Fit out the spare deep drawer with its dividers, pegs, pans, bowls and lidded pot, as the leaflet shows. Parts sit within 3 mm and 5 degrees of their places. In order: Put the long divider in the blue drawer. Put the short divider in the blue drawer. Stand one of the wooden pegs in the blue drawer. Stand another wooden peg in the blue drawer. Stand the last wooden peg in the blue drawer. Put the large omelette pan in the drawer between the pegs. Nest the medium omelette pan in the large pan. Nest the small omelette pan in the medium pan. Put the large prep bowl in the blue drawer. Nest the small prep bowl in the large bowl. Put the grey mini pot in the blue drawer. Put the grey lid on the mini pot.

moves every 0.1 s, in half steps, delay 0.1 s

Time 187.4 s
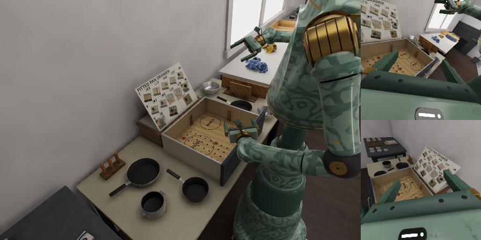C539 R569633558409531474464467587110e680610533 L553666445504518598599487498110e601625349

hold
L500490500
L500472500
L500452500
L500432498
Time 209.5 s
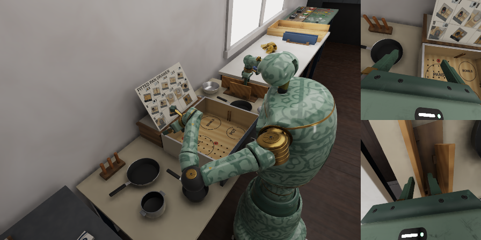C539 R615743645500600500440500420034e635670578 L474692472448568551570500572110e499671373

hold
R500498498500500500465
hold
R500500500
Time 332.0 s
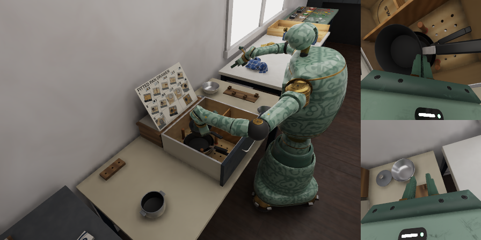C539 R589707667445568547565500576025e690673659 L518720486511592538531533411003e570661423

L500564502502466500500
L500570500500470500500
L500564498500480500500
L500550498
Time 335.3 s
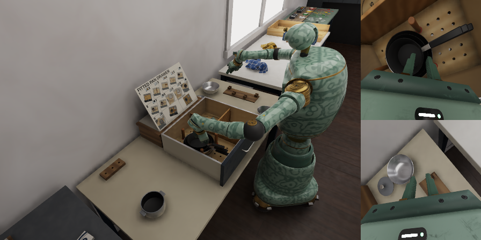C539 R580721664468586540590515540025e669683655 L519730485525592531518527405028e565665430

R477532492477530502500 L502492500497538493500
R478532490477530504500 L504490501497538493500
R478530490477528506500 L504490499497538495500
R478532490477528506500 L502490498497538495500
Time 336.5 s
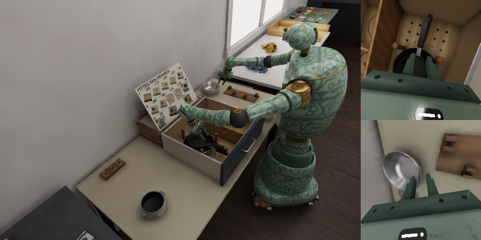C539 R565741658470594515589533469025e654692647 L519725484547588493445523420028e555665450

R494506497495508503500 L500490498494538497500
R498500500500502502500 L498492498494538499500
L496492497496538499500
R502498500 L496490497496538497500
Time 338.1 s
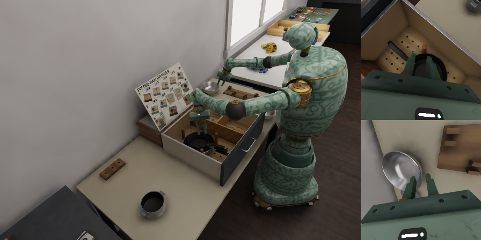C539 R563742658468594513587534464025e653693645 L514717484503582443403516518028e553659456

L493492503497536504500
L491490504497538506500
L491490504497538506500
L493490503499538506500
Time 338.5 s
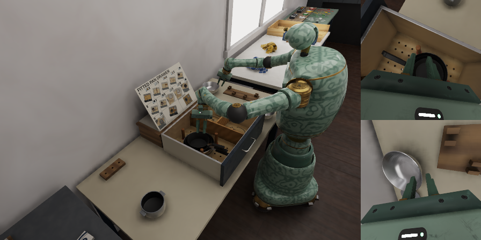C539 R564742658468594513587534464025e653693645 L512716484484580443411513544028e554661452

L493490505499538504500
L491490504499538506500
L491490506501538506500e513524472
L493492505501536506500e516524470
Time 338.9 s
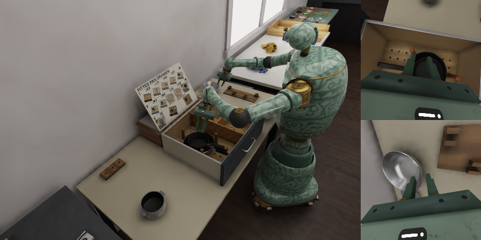C539 R564742658468594513587534464025e653693645 L510714486465579450427510567028e557665446

L498494502499522504500
L500496502
hold
hold
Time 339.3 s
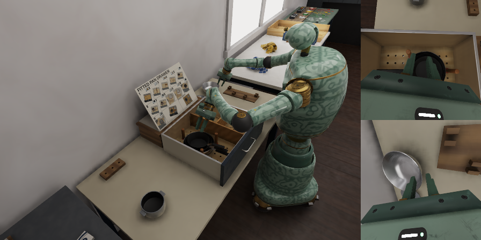C539 R564742658468594513587534464025e653693645 L510713486459578454434509574028e558666444

hold
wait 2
R500498498
hold
hold
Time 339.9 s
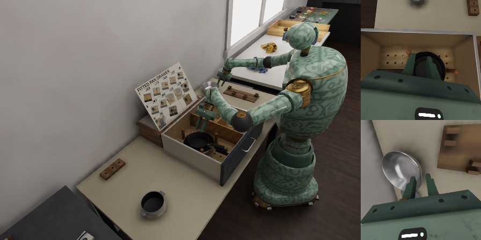C539 R563742657468594513587534464025e653693645 L510713486459578454433509574028e558666444

R500498500
hold
L500498500502510502500
L495494503501524504500
L493492507501534504500
L494490509501538506500
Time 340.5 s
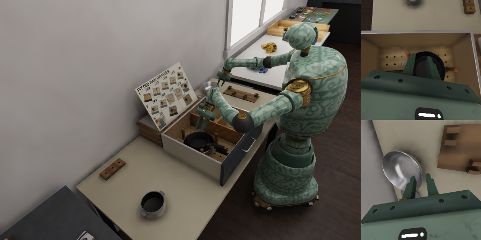C539 R563742658468594513587534464025e653693645 L509712487452578459442507581028e560667440

L494490509501538506500
L495490507501538506500
L494490509501538506500
L494488509503540507500
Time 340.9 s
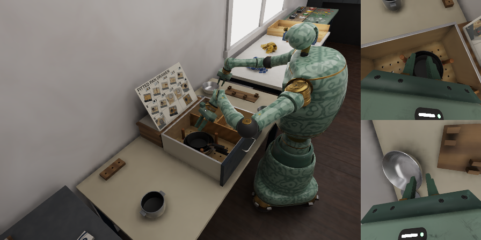C539 R563742658468594513587534464025e653693645 L508710489440576475467505594028e564668433

L496490509501540506500
L496490509501538506500
L498490512501538506500
L498490510503538507500
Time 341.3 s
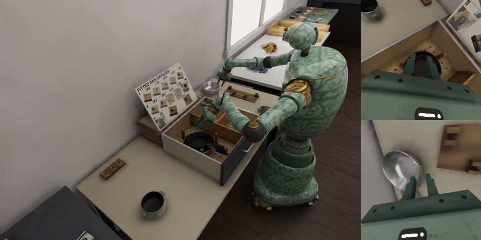C539 R563742658468594513587534464025e653693645 L506708491432573494495503600028e569666425

L499490508503532507500
L499492506501526504500
L501496506500516502500
L500498502
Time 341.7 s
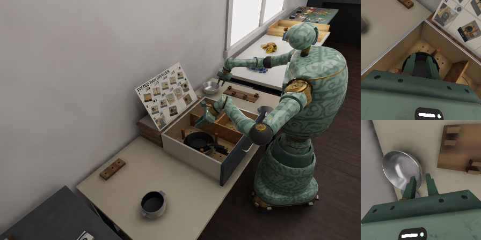C539 R563742657468594513587534464025e653693645 L506707493429570509515502599028e573665421

L500498500
hold
hold
R495516503
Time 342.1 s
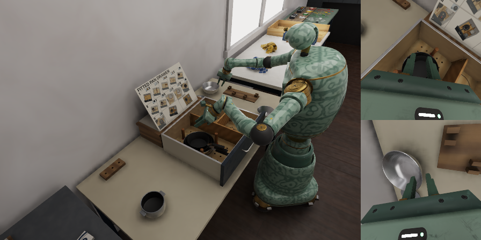C539 R563742658468594513587534464025e653693645 L506707493429570511518502598028e573665420

R489534504
R487540504
R489534506500502502500
R495520503
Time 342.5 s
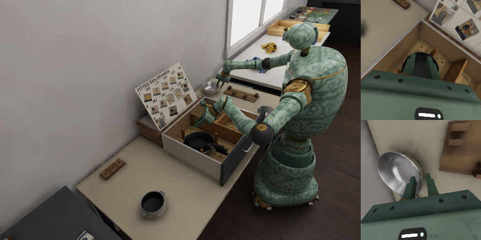C539 R561749658468594513587534464025e651695643 L506707493429570511518502598028e573665420

R500506502500500500500
hold
hold
R502500500500500500474
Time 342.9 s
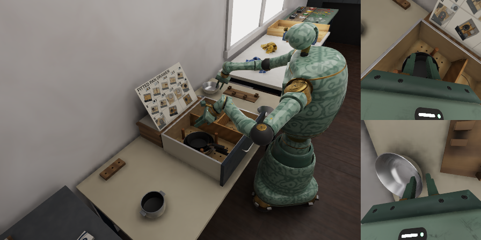C539 R561751659468594513586534463025e650696642 L506707493429570511518502598028e573665420

hold
hold
R500498498
R500494498
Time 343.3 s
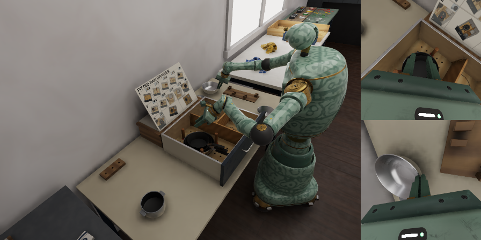C539 R561751659468594513586534463002e650696642 L506707493429570511518502598028e573665420

R500474498
R504450499
R516422491
R528402483
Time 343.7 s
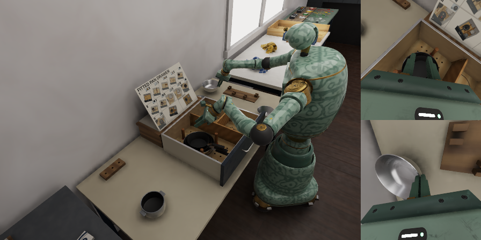C539 R561744658469594513587534463002e650694644 L506707493429570511518502598028e573665420

R534392480
R535390478
R535394478
R532398480
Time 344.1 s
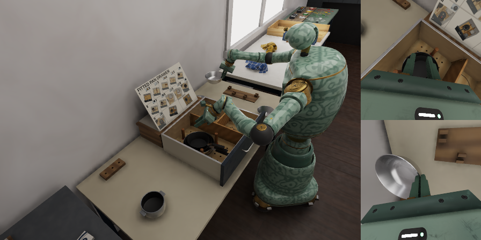C539 R569719653468594513586534463002e657685651 L506707493429570511518502598028e573665420

R527416485
R520442490
R509470494
R502488498
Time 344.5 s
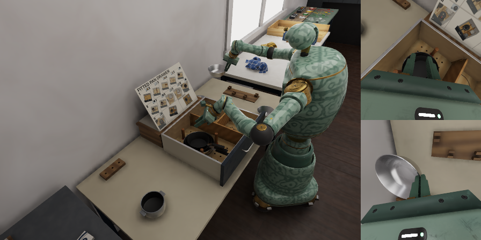C539 R573706651469594513587534463002e658678654 L506707493429570511518502598028e573665420

hold
hold
hold
B500504500
B500511498
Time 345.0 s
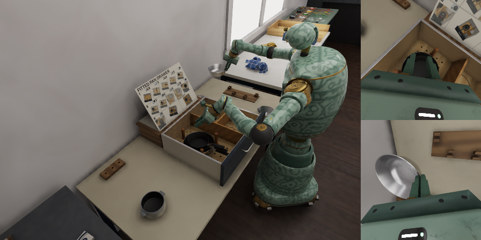C539 R573706651469594513587534463002e658678654 L506707493429570511518502598028e573665420

B500520497
B500528495
B500536494
B500542493
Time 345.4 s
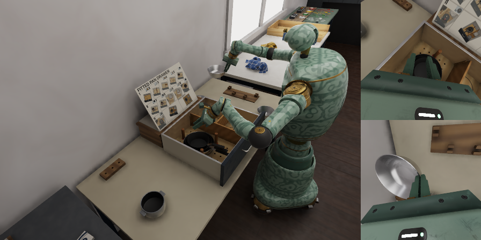C539 R571706643469594513586534462002e655678644 L502707486430570512519503598028e567665411

B500548492
B500553492
B500557491
B500560490
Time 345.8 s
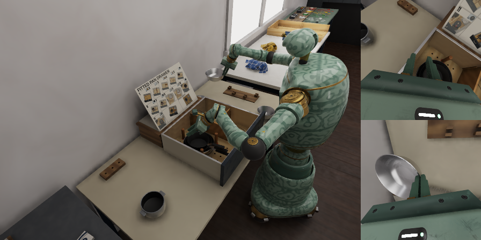C539 R564706627469594514585534460002e648678624 L492706471430570513521503598028e554665394

B500561490
B500562490
B500562490
B500560490
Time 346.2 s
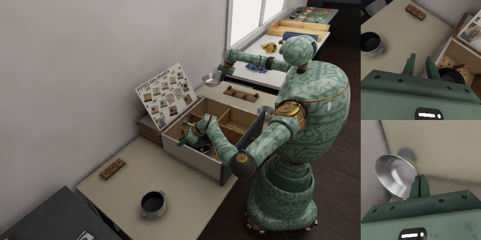C539 R556706606470594515584534458002e640678601 L479707453430570515524502597028e539665373

B500557491
B500553492
B499548492
B499542493
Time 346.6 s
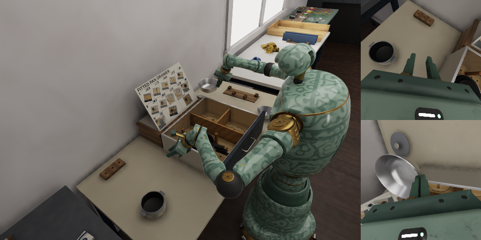C539 R548706587470594516583534456002e632678581 L466707436431570517527502596028e525665356

B500536494
B500528495
B500520497
R504500503500500502500 B500512498
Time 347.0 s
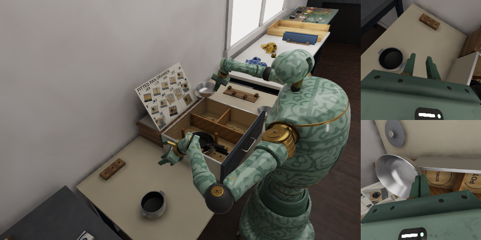C539 R543706577470594516582534454002e628678570 L459707427431570519528502596028e518665347

B500506499
B499505499
B499511499
R501496496 B498519497
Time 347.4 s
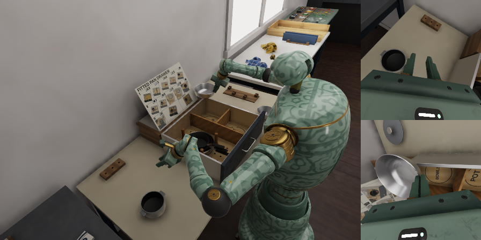C539 R542706575470594516582534454002e627678568 L458706425431570519529503596028e516665344

B497527496
B496534495
B496540494
B495545493
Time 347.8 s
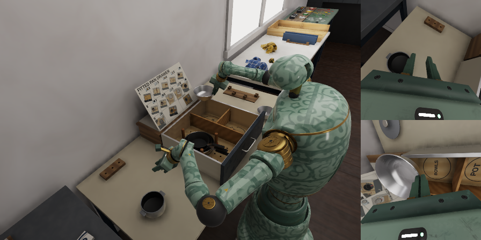C539 R539706564470594516581534453002e623678555 L452706416431570520530503595028e508665333

B494549492
B494553492
B494556492
B494557491
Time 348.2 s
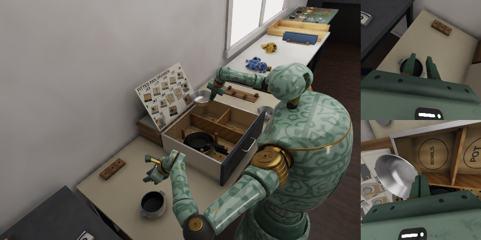C539 R532706546470594517580534451002e616678535 L442706400432570521532503595028e496665316

B494559491
B493559491
B493557491
B494555492
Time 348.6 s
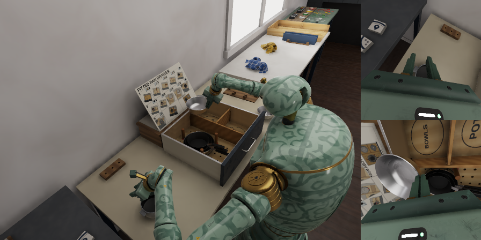C539 R524706526471594518579534449002e608678512 L430707382432570523534502594028e482665297

B495552492
B495548493
B495543493
B496538494
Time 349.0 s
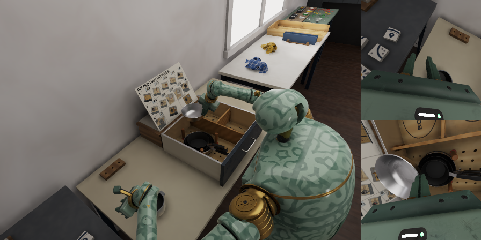C539 R517706509471594519578534447002e600678494 L420707367433570525537502593028e470665281

B496532495
B497525497
B498518498
B499510498
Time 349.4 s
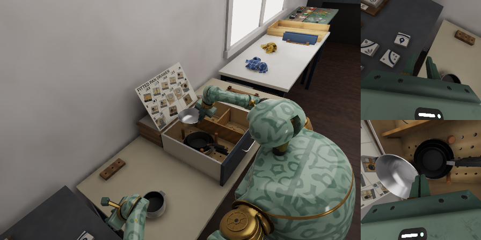C539 R512706498472594519577534446002e596678484 L413707358433570526538502593028e463665273

hold
hold
hold
hold
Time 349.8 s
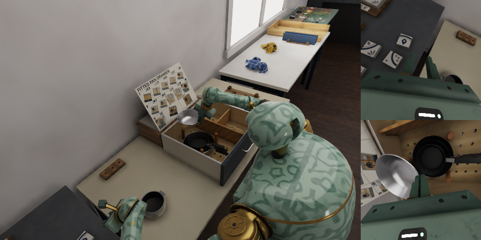C539 R512706498472594519577534446002e596678483 L413707358433570526538503592028e463665272

hold
hold
hold
R508498512500508500500
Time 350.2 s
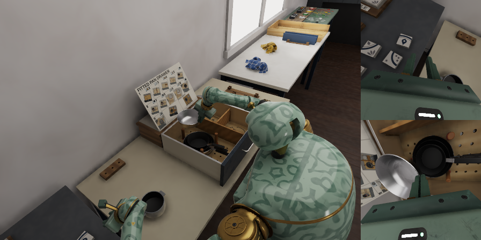C539 R512706498472594519577534446002e596678483 L413707358433570526538502592028e463665272

R516498525500516500500
R524498543498524500500
R530498555498530500500
R534498557498534500500
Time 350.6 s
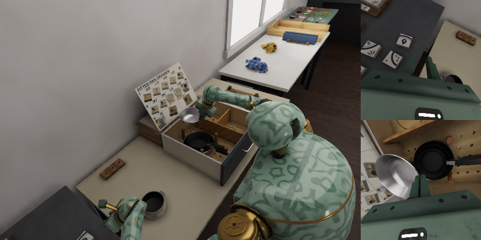C539 R515706503474594521571533438002e597677484 L413707358433570526538502592028e463665272

R534498557500536500500
R536496560498536500500
R536498560498536500500
R534498557498536500500
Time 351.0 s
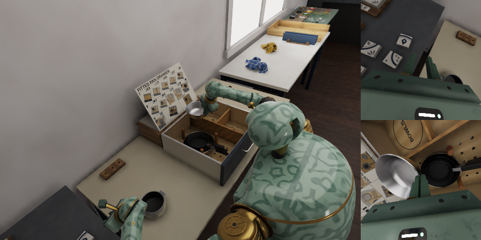C539 R522706516481595525552531421002e600675484 L413707358433570526538502592028e463665272

R534498557500534500500
R534498559500534500500
R534504557498534500500
R533526553498532500500
